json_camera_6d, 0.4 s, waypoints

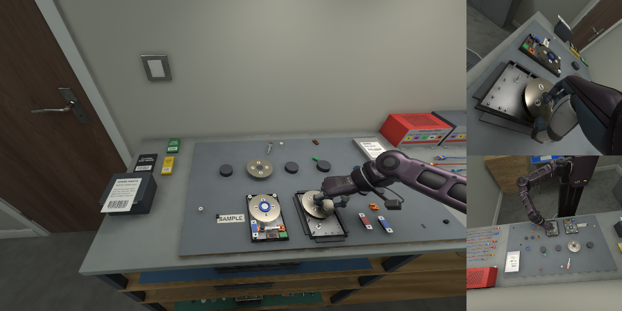R 279 148 568, 1 73 69, -98 -13 15, 18, tips 13 17 92, 14 56 93, 5 38 53, -9 36 47, -18 35 43. Base. Camera 1368, 0 -73 -68
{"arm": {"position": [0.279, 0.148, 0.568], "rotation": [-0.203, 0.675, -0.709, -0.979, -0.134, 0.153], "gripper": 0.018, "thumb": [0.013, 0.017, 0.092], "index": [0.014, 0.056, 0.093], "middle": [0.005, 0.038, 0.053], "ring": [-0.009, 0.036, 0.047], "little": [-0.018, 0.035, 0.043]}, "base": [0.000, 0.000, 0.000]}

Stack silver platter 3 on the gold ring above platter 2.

{"arm": {"position": [0.278, 0.148, 0.568], "rotation": [-0.204, 0.675, -0.709, -0.979, -0.134, 0.153], "gripper": 0.021, "thumb": [0.013, 0.014, 0.092], "index": [0.014, 0.059, 0.093], "middle": [0.005, 0.038, 0.053], "ring": [-0.009, 0.036, 0.047], "little": [-0.018, 0.035, 0.043]}, "base": [0.000, 0.000, 0.000]}
